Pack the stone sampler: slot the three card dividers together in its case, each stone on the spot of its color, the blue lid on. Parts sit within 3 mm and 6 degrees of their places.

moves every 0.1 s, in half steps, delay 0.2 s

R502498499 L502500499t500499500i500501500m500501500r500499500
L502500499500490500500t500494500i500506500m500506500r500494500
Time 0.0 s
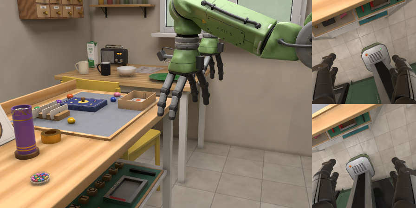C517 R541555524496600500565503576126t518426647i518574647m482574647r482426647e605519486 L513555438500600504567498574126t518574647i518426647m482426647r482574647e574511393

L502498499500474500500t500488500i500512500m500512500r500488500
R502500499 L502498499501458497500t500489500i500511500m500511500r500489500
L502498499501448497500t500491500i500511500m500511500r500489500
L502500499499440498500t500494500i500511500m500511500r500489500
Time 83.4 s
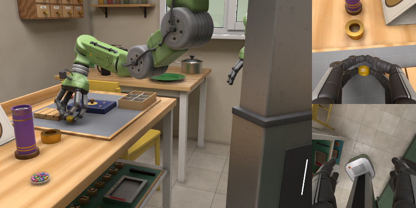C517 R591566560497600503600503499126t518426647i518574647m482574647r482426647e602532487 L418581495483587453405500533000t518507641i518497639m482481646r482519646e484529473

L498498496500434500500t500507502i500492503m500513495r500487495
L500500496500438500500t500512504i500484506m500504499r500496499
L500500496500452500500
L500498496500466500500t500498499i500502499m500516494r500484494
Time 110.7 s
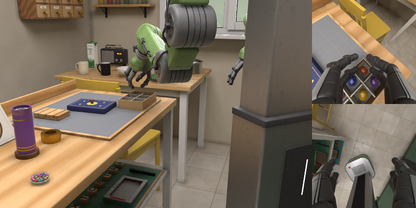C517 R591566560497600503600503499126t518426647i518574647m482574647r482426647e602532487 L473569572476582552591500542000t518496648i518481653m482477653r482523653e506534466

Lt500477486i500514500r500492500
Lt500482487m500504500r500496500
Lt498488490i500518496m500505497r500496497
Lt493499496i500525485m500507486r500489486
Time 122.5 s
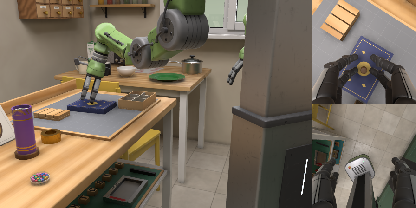C517 R591566560497600503600503499126t518426647i518574647m482574647r482426647e602533487 L426578540467594493481500598027t518522647i518479647m482478647r482522647e490526480

hold
Lt500497500i500503500m500503500r500497500
Lt500494500i500505500m500506500r500495500
Li500505500r500494500
Lt500495500i500505500m500506500r500494500
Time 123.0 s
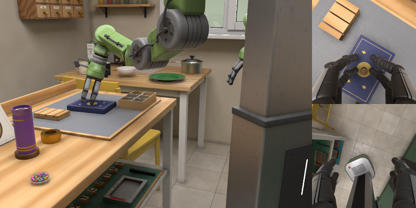C517 R591566560497600503600503499126t518426647i518574647m482574647r482426647e602533487 L426578540467594494481500598022t518519647i518481647m482480647r482519647e490526480

Lt500495500i500505500m500506500r500494500
Lt500495500i500505500m500506500r500494500
Lt500495500i500506500m500501499r500499499
Lt500495500i500506500
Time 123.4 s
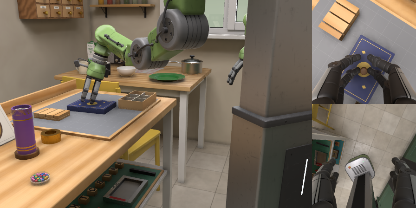C517 R591566560497600503600503499126t518426647i518574647m482574647r482426647e602533487 L426578540467594494481500598010t518512647i518487647m482485648r482515648e490526480

Lt500495500i500506500
L502500499t500495500i500506500
Lt500494497i500509495m500512496r500488496
Lt500485491i500522486m500526488r500474488
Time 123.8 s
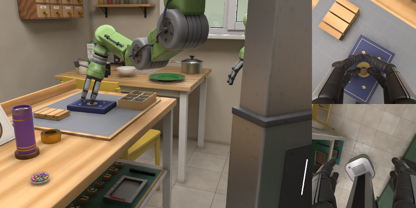C517 R591566560497600503600503499126t518426647i518574647m482574647r482426647e602533487 L426578540467594494481500598000t518507647i518493647m482484647r482516647e490526480

L501496497t500491494i500515491m500518492r500482492
L501480497t500499499i500503498m500507498r500493498
L502462499500502500500t500501499i500501499m500505498r500495498
L511440503500510500500
L524426507500520500500t500499499m500506498r500494498
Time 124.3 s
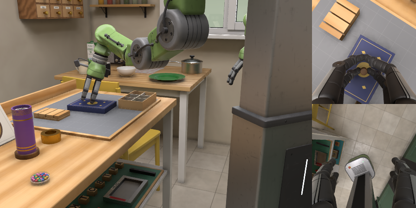C517 R591566560497600503600503499126t518426647i518574647m482574647r482426647e602533487 L426576540467594494481500598000t518507646i518494645m482485647r482515647e490525480

L546448514500538500500
L567480519500556500500
L569496520500564500500t500498500
L565498520500564500500
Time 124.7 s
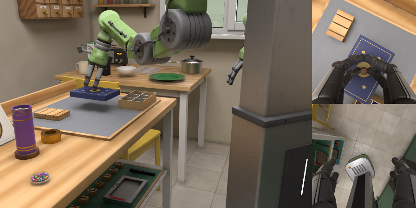C517 R591566560497600503600503499126t518426647i518574647m482574647r482426647e602533487 L434565543466594501502500600000t518507645i518494645m482485647r482515647e495524476

L560500518500564500500i500503499
L555500518500564500500
L554500516500564500500
L554498516502564499500
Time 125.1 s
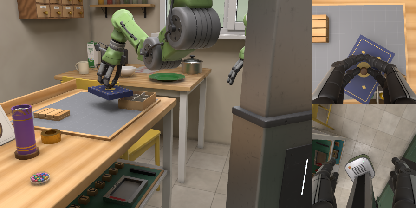C517 R591566560497600503600503499126t518426647i518574647m482574647r482426647e602532487 L448564548470594517549500587000t518507646i518494645m482485647r482515647e500526470

L557498517501566497500
L560500520499564498500
L566500522500564500500
L567500523502560499500
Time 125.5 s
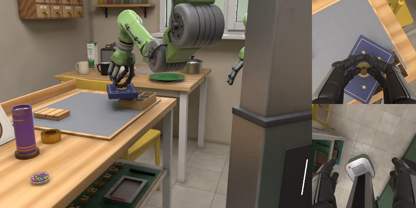C517 R591566560497600503600503499126t518426647i518574647m482574647r482426647e602533487 L460564553482594529584500554000t518507646i518494645m482485647r482515647e503526467

L558506519502546499500
L543514513500530500500
L523510506499514498500
hold
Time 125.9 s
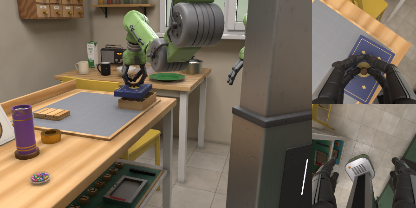C517 R591566560497600503600503499126t518426647i518574647m482574647r482426647e602533487 L474566558494594534598501517000t518507646i518494645m482485647r482515647e504526467

L499498498
hold
hold
L502498508
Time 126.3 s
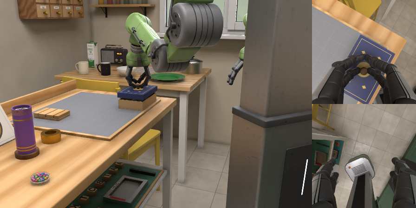C517 R591566560497600503600503499126t518426647i518574647m482574647r482426647e602533487 L475567559496594534599500514000t518507646i518494645m482485647r482515647e504526467

L501498520
L501498522
L501498520
hold
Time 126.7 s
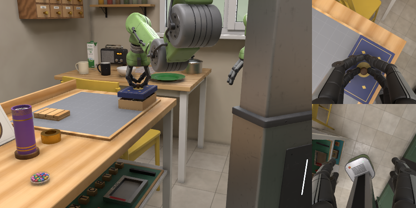C517 R591566560497600503600503499126t518426647i518574647m482574647r482426647e602533487 L475567562496594534599500514000t518507646i518494645m482485647r482515647e503526470

hold
L501498497
hold
hold
